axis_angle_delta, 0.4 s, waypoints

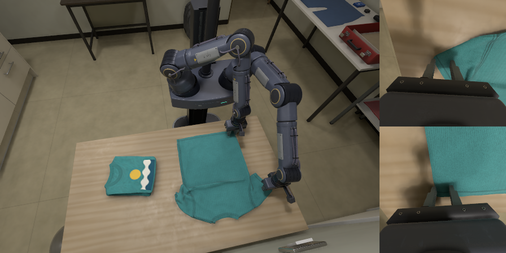R 315 95 14, 0 0 -100, 0 -100 0, 32. L 651 178 14, 0 0 -100, 0 -100 0, 36. Base. Camera 803 -265 969, -51 11 -85, 19 98 1

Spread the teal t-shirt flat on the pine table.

right position: 0.0 -0.3 -0.1; rotation: 0.97 0.20 0.12 0.2; gripper: 2.2
left position: 0.0 -0.4 -0.3; rotation: -0.83 0.50 -0.26 0.1; gripper: 2.6
base: 0.0 0.0 0.0
